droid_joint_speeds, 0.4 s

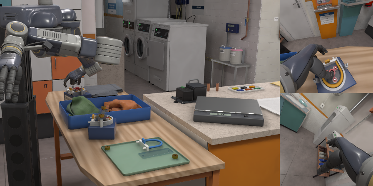R joints 36 90 76 123 -43 -85 -75, 83 -627 425, 0 -34 -94, 14 -93 34, 96, tips 15 -12 123, 21 106 124, 4 106 125, -13 107 122, -28 104 102. L joints 70 49 37 42 -73 -85 134, -14 742 137, -26 40 -88, 84 55 0, 78, tips 15 0 124, 24 -93 125, 7 -94 126, -10 -40 65, -22 -39 59. Torso joints 706. Base. Camera 451 -1596 699, 0 97 -26, 100 1 1

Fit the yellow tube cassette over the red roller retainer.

[0.00, 0.00, 0.00, 0.00, 0.00, 0.00, 0.00, 0.00, 0.000, 0.000, 0.000, 0.000, 0.000, 0.000, 0.000, 0.000, 0.000, 0.000, 0.000, 0.000, 0.000, 0.000, 0.000, -0.03, -0.06, -0.04, 0.11, 0.06, 0.14, -0.43, 0.19, 0.000, 0.000, 0.000, 0.000, 0.000, 0.000, 0.000, 0.000, 0.000, 0.000, 0.000, 0.002, 0.002, 0.000, 0.000, 0.000, 0.000, 0.000, 0.000]
